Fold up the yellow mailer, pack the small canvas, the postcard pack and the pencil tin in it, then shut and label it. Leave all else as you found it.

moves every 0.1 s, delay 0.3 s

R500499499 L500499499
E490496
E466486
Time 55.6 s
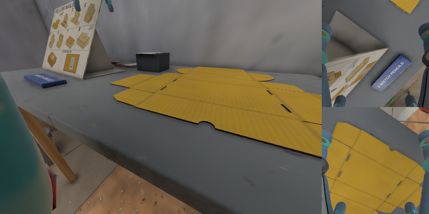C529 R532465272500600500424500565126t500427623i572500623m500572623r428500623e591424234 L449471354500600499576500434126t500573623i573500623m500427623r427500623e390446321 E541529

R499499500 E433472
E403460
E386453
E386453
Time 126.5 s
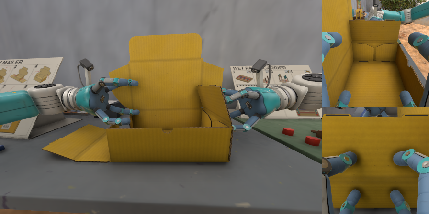C512 R537515319404529503523567571064t500461623i539500623m500539623r462500623e633509261 L481509322600501496498428431107t500559623i560500623m500440624r440500623e381517269 E500512

R489503503498500465500
R490506504498500465500r501500499
R490510506499500466500i502500500r502500499 Lm500481492
R491515508499500466500
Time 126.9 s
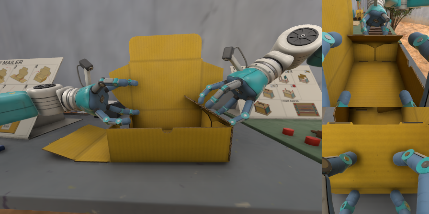C512 R534515319430571503553549569065t500461623i538500623m500539623r460500624e631486274 L481509321600501497499429430107t500559623i560500623m500439624r441500624e381517269 E500512

R493519509498500469500 L498512502498500500500
R495522509499500475500i502500501r503500500
R499520507499500482500t500505500i496500500m500500501r501500500 Lm500480493
R502514504499500490500r501500500 Lr491500497
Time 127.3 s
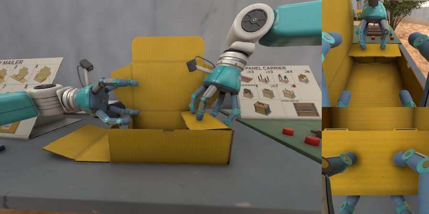C512 R532521322478597502571515568066t500461623i539500623m500540623r460500623e609473293 L481509322600501497498428430106t500559623i560500623m500440623r441500624e381517269 E500512

R504508502499500495500t500502500i501500500 L499512502
R506505501499500496500t500505499i492500499m500490498r510500499
R506504501500500496500 Lr490500497
R505503501500500496500t500506499i490500498m500490498r510500498
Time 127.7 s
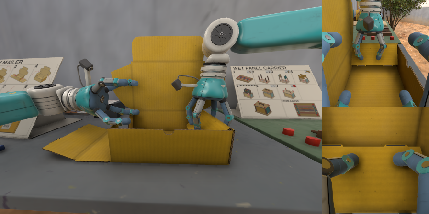C512 R532527323495600501573503568062t500464623i537500623m500540624r460500623e602472296 L481509321600501496498428430106t500559623i560500623m500440624r441500624e381517269 E500512

R504502500500500496500t500507499i491500498m500493499r507500499
R503502501500500496500i492500498m500495499r505500499
Rt500506499i493500499m500495499r504500499
R501501501t500506499i493500499m500496499r504500499 Lr490500496
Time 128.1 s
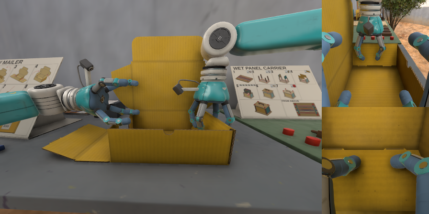C512 R534528323500600501573499568049t500468623i533500622m500530622r470500622e601472297 L481509321600501496498428430106t500559623i560500623m500440624r441500624e381517269 E500512

Rt500506499i493500499m500496500r504500500 Lm500481492
R500501500t500506498i492500498m500495499r505500499
Rt500507498i491500498m500494499r506500499
R500501501t500507498i491500498m500493498r507500498 Lr489500497
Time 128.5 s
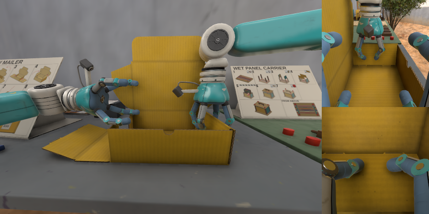C512 R535529323503600501573497568039t500473622i527500622m500525621r475500621e600472297 L481509321600501496498428431106t500559623i560500623m500440624r441500623e381517269 E500512

Rt500507499i491499498m500493498r507500498 L498506501t500492500i490500500m500503499r506500499
Rt500507498i491499497m500491497r509500497 L497495501498500500500t500488500i487500500m500511500r512500500
Rt500507498i490499497m500490496r510500496 L504486499499499504500t500489500i487500500m500513500r513500500
Rt500507498i490500497m500489496r511500496 L517481494504499513500t500493500i487500500m500513500r513500500
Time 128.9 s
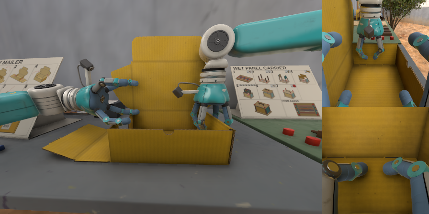C512 R535529323503600501573497568026t500480621i520500621m500519620r481500620e600472297 L481509321600502496499428431102t500558623i558500623m500443623r442500623e381517269 E500512

Rt500507498i489500497m500489496r511500496 L530486489507498522500t500496500i487500500m500513500r513500500
Rt500508497i489500495m500488495r511500495 L536494486509498528500t500496500i488500500m500512500r512500500e506434533
Rt500508496i488500494m499488494r511500494 L538499485511498530500t500495500i488500500m500512500r512500500e519437535
Rt500508496i488500494m499487493r512500494 L539499485511497531500t500490500i488500500m500512500r512500500e532443535
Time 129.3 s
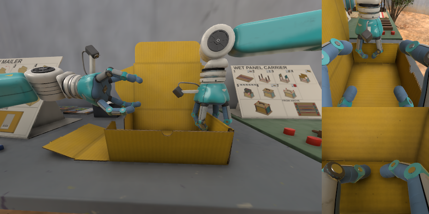C512 R535529323503600501573497568019t500483621i517500620m500516619r485500619e600472297 L485504320599516498510430429078t500547623i544500623m500456623r456500623e379509272 E500512

Rt500508496i488500494m499487493r512500494 L540500485511496531500t500488500i488500500m500512500r511500500e547444535
Rt500509495i487500493m499487492r512500493 L540500486511496530500t500488500i488500500m500512500r511500500
Rt500511495i484500492m499484491r515500492 L542502486510495527500t500488500i488500500m500512500r511500500
Rt500512494i483499491m499483490r516500491 L545504487509493524500t500488500i488500500m500512500r512500500
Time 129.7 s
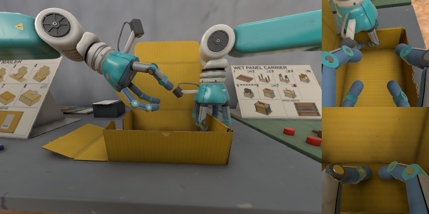C512 R535529323503600501573497568015t500485620i514500620m500513619r487500618e600472297 L502505314581558507540454421056t500539623i530500623m500469623r470500623e387482288 E500512

Rt500512494i482499490m499482489r517500490 L546506486508493522500t500488500i495500500m500505500r510500500
Rt500513493i481499488m499481487r518500488 L546507486508493521500t500488500i495500500m500505500r505500500
Ri480499487m499480486r519500487 L540507487507494519500t500497499i494500498m500506498r505500498
Rt500514492i479499487m499479485r520500486 L531505490505495514500t500488493i478500488m500523488r521500488
